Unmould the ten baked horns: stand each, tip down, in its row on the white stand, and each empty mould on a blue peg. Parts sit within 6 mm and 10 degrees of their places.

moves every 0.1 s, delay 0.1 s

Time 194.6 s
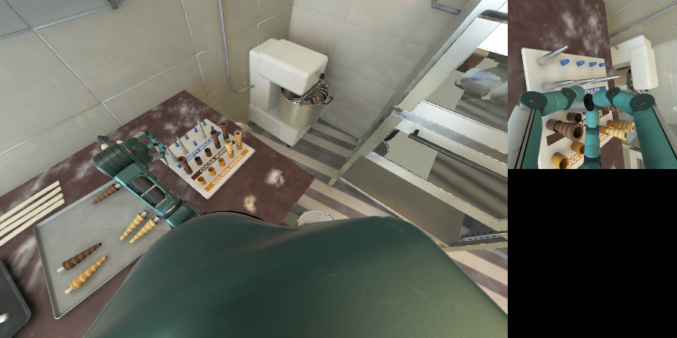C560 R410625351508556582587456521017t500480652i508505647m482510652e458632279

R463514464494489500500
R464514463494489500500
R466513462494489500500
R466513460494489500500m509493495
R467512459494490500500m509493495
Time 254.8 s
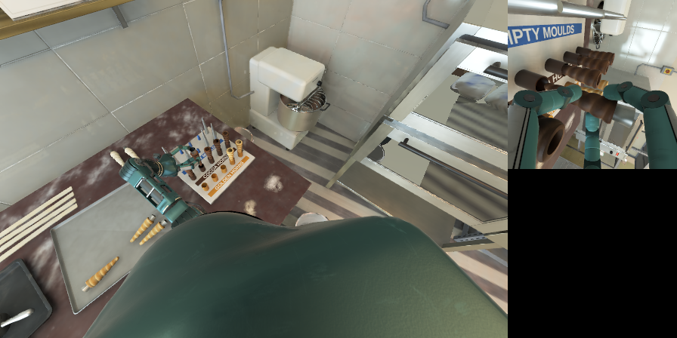C560 R436657360567535565548412497033t500476651i521512650m478513651e457631281

R500524500i492500498m511497496
R500519500i492500498m511497496
R500512500i491500497m511497496
Ri491500497m511497496
Ri491500497m511497496
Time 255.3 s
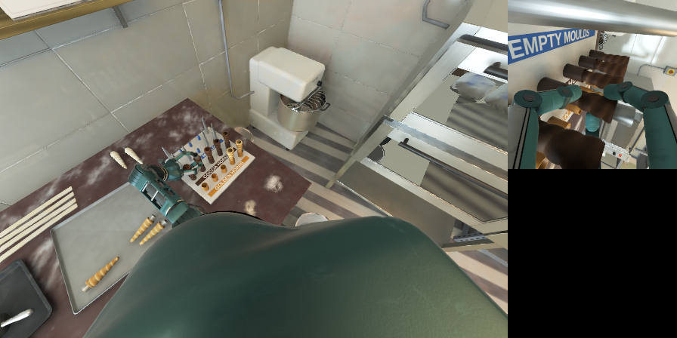C560 R436666360568535565548412497033t500476651i521512651m478513651e457631280

Ri491500497m512497496
Ri491500497m512497496
Ri494500498m508498497
Ri499500500m502500500
Rt500499500i501500500m499500500
Rt500498500i501501500m499501500
Rt500497500i502501500m499501500
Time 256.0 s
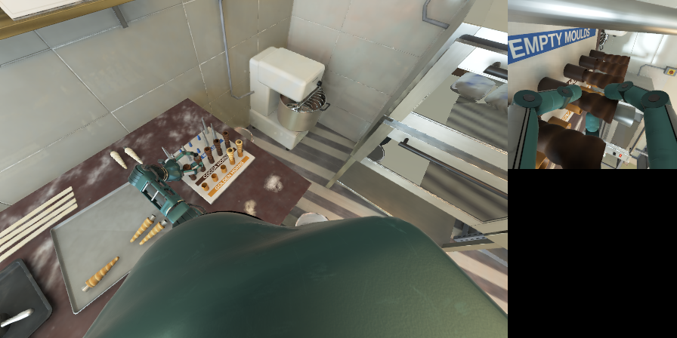C560 R436666360567535565548412497035t500476651i523513651m476514651e457631280

Rt500497500i502501500m498501500
R500500500t500493500i506504500m494503500
Rt500492501i506504501m494504501
hold
Rt500496501i503502501
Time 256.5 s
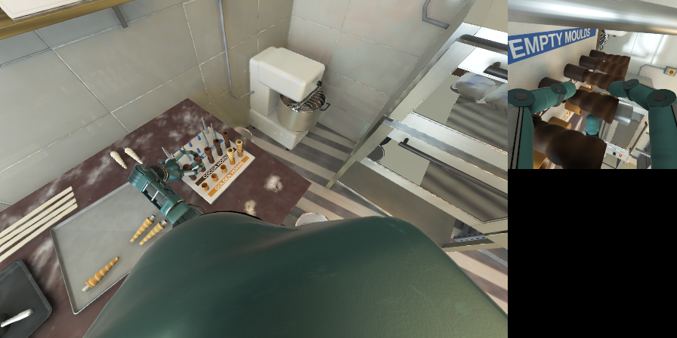C560 R436666360567535565548412497050t500467651i529517651m471517652e457631280

R498498498t500498501
R492491494
R485483490t500503500i497498500m503498500
R482476490502499503500t500505500
R484470494503498506500t500505500i496498500m504498500
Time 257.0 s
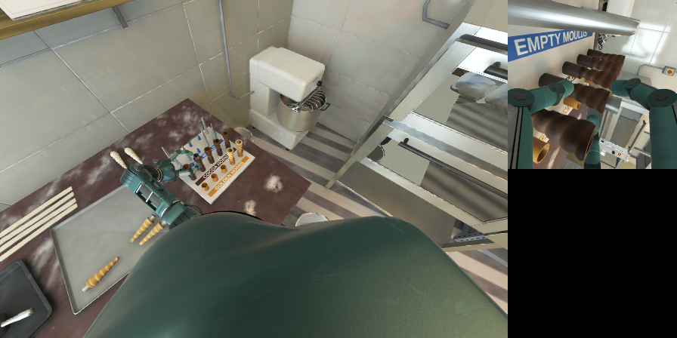C560 R432662357567535565548412497051t500466652i529517652m471517652e455630279

R488466500505496510500t500501500i499500500m500500501
R492464506507495513500t500503499i495497499m505497499
R498466509507495514500t500502500i498499500m502499500
R502472509507494515500t500503500i497499500m503498499
R507480507507494515500t500499501i501501501m499500501
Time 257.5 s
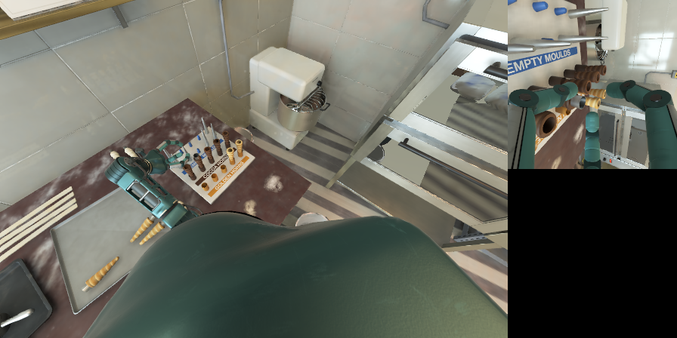C560 R427644359553541574566426494041t500471652i525514652m475515652e456632278

R513489502506495515500t500499501i501500501
R518501494505495515500
R521514488504494515500
R519526489502495514500
R515529495501496511500m501500500
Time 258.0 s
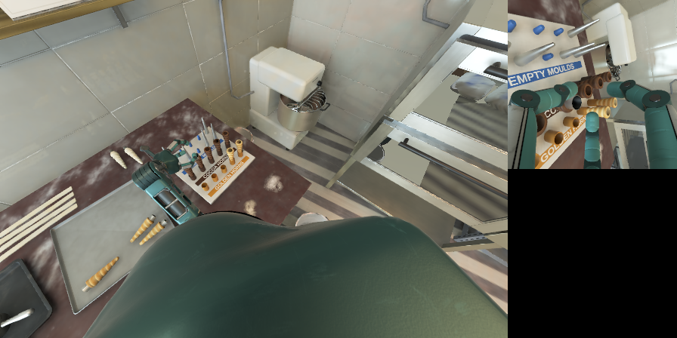C560 R435644357532546583585448496043t500470653i526515653m474515653e471641271

R511522504500497507500
R506513509500499503500
R502505507500500501500
hold
R500500500
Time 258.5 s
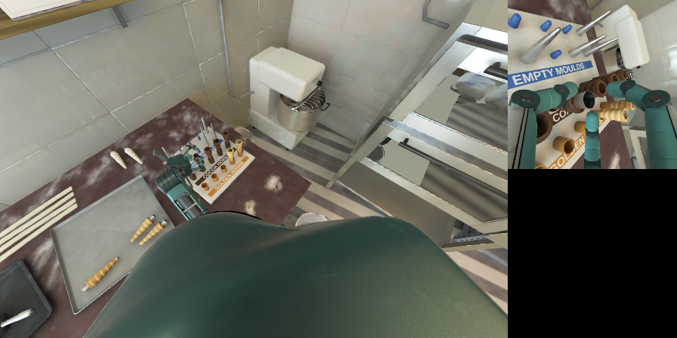C560 R439652359525549584590456499043t500470653i526515653m475515653e480644266

R500500500
R501500501t500505500i496498500m504498500
R501501504t500511500i491495500m509495500
R501502505t500503499i497498499m503498499
Rt500506498i492495497m508495497
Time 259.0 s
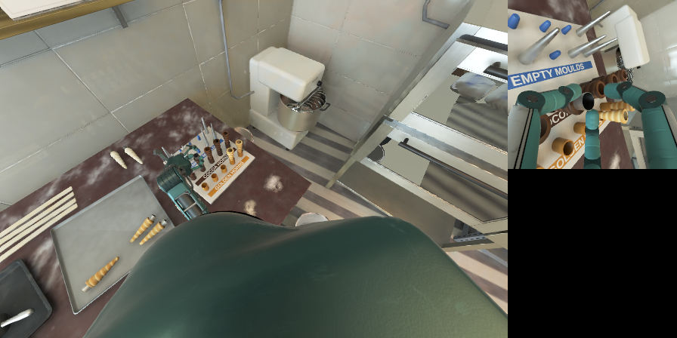C560 R439653360525549584590456499029t500478653i520512653m480511653e480644266

Rt500505500i497498500m504498500
R500500500t500504501i497498501
Rt500498500i498499501m498501500
Rt500503498i498499499m505497498
Rt500507496i494497496m509495495
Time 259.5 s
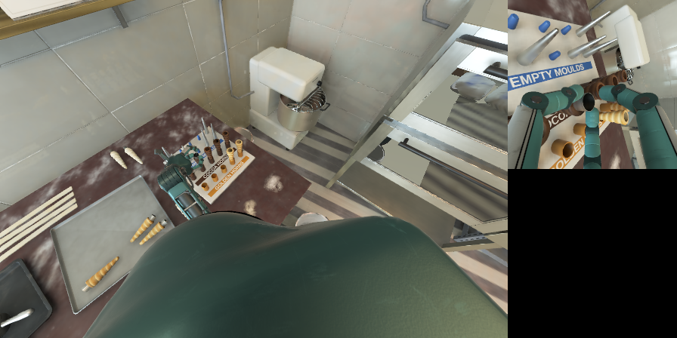C560 R439653360525549584590456499025t500478653i516509653m481511653e480644267

Rt500511496i491495495m512493495
Ri493496496m511494495
R500497500
R500487500
R500474501
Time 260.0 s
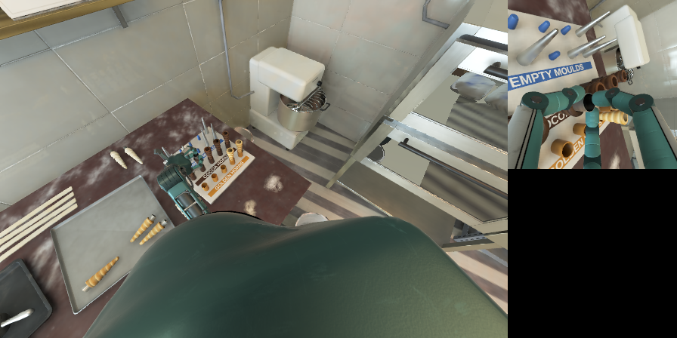C560 R439652360525549584590456499016t500480652i508504647m483510652e480644267

R500460501
R500451500500499500500
R498448499
R492456499499497500500
R478473496498491499500
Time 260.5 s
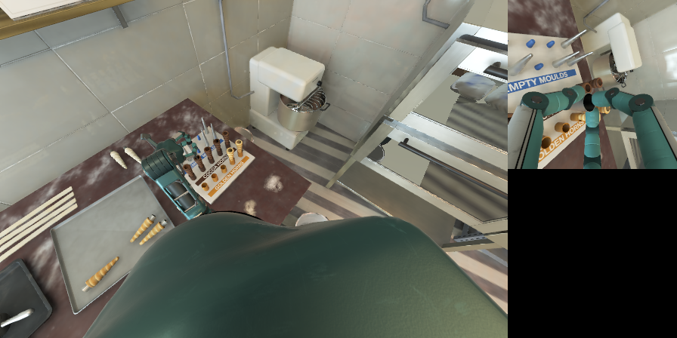C560 R438629360523549584590456500016t500480652i507504647m483510652e473640275

R464490493497486499500
R456504489496483499500
R453513484495483499500
R454518480495483499500
R457521476495483498500
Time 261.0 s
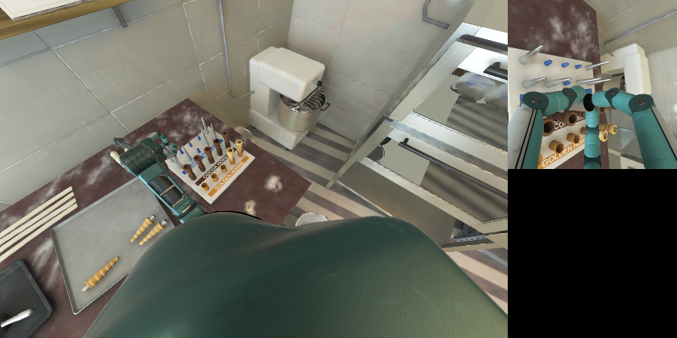C560 R417628354502554584585456527016t500480652i507504647m483510652e465636279

R459523473494483498500
R461523471494484498500
R463522469494484499500
R464522466494484499500
R466521465493484498500
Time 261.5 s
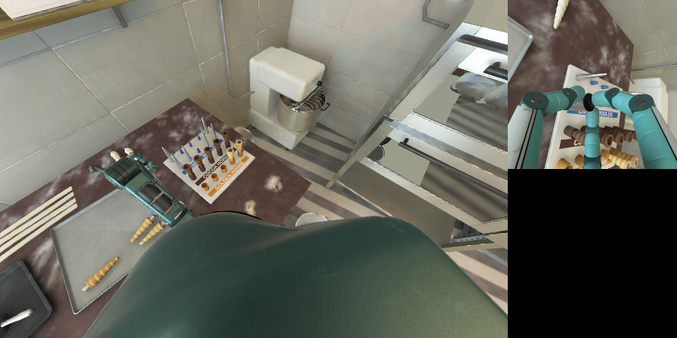C560 R395641339480563575571457555016t500480652i507504647m483510652e462636274

R467521463493483498500
R467520463494483499500
R468521464494484499500
R469521467493483499500
R472520474493484498500
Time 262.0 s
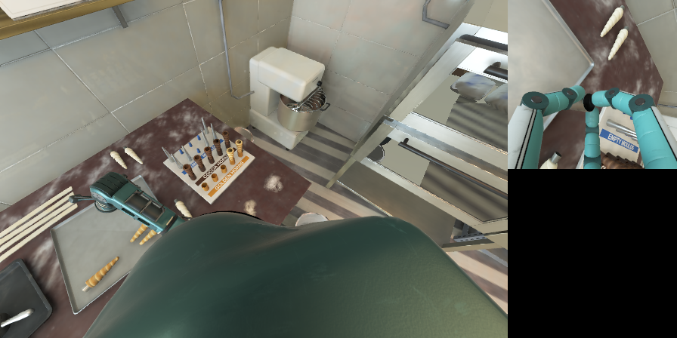C560 R376652319461572558550463578016t500480652i507504647m483510652e458636270

R476517487495489498500
R480515501496493499500
R482515512497497499500
R483517518497499498500
R483520519497500498500
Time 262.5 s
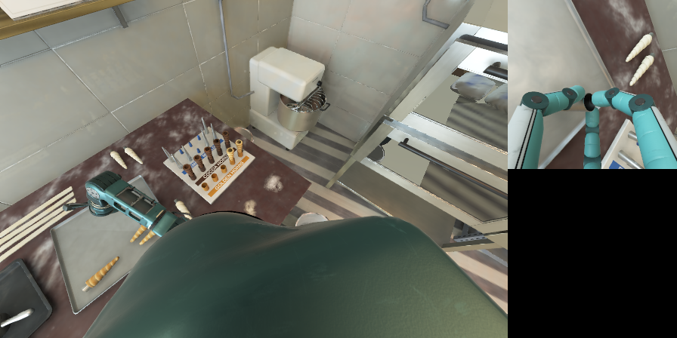C560 R364661317456577546536468588016t500480652i507504647m483510652e452631273

R484523518498500498500
R485526516498500498500
R487527514497500498500
R491526510497500498500
R494524507498500498500
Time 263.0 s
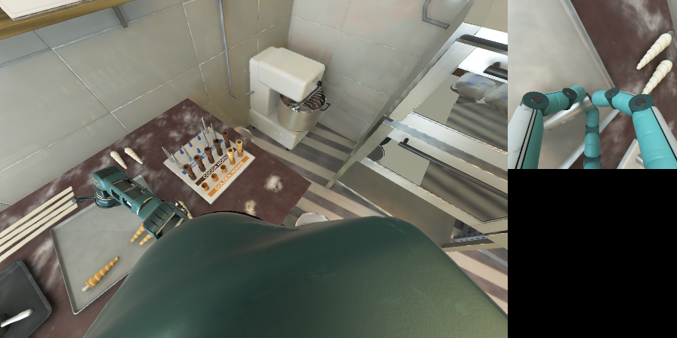C560 R356676325460581542535471589015t500481652i507504647m483510652e441618282

R497520504499500498500
R499514502499500499500t500505498m507496497
R500507500t500501500m502499500
Rt500499500i500500499m499500500
Rt500499500i501501500m499501500
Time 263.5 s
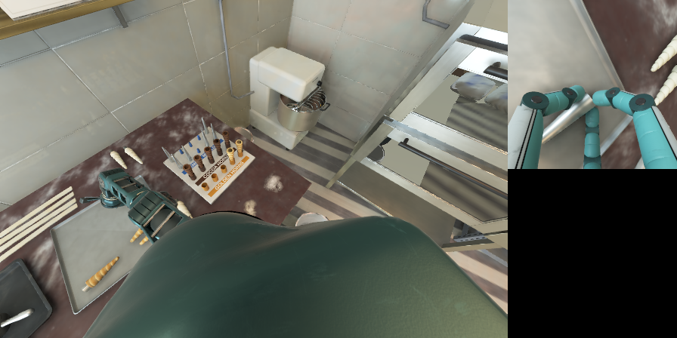C560 R355682327461583541534472590018t500479653i508505648m482511653e437611285

Rt500498499i502501500m499501499
Rt500498499i502501500m498501499
Rt500494500i508505502m495503500
Ri510506503
Ri510506504m497502501
Rt500499500i507504503
